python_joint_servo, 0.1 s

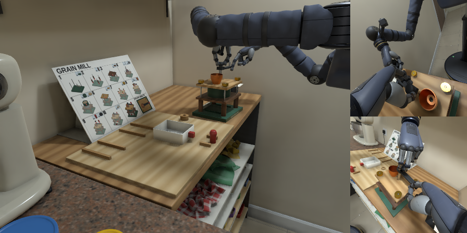R joints 42 17 -20 103 57 -96 8, 530 -69 1094, -22 26 -94, 77 64 0, 0, tips 32 78 95, 29 110 121, 5 40 64, -10 37 59, -22 37 54. L joints 87 26 -77 69 117 -85 -66, 568 67 1139, 1 0 -100, 34 94 0, 20, tips 17 -30 124, 23 -64 125, 5 -67 125, -10 -43 56, -22 -42 51. Torso joints 795. Camera -155 956 1308, 71 -61 -35, -65 -76 -1
right.servo_j([0.726, 0.293, -0.352, 1.789, 0.999, -1.684, 0.144])
right.gripper.move(0.000)
right.move_thumb(0.032, 0.078, 0.095)
right.move_index(0.029, 0.110, 0.121)
right.move_middle(0.005, 0.040, 0.064)
right.move_ring(-0.010, 0.037, 0.059)
right.move_little(-0.022, 0.037, 0.054)
left.servo_j([1.515, 0.445, -1.338, 1.198, 2.034, -1.482, -1.158])
left.gripper.move(0.020)
left.move_thumb(0.017, -0.030, 0.124)
left.move_index(0.023, -0.064, 0.125)
left.move_middle(0.005, -0.067, 0.125)
left.move_ring(-0.010, -0.043, 0.056)
left.move_little(-0.022, -0.042, 0.051)
torso.move(0.795)

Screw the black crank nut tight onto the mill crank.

right.servo_j([0.726, 0.292, -0.353, 1.792, 0.999, -1.685, 0.147])
right.move_thumb(0.033, 0.078, 0.095)
right.move_index(0.029, 0.109, 0.121)
left.servo_j([1.523, 0.327, -1.323, 1.012, 2.056, -1.702, -1.471])
left.gripper.move(0.006)
left.move_thumb(0.016, -0.049, 0.117)
left.move_index(0.022, -0.055, 0.122)
left.move_middle(0.005, -0.057, 0.121)
